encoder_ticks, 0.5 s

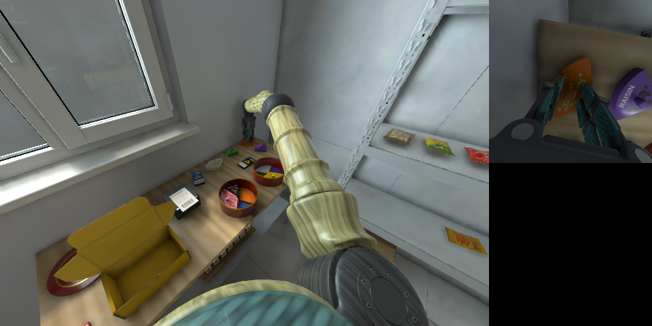R joints 108 33 4 37 -14 -68 63, 910 -710 47, 1 0 -100, -100 -2 -1, 35. Torso joints 497. Base. Camera 118 -54 637, 61 -48 -62, -62 -79 0
3272,2425,2092,2470,1890,1270,2768,35,497,0,0,2048

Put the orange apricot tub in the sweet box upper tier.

3272,2425,2092,2470,1891,1269,2768,0,497,0,0,2048
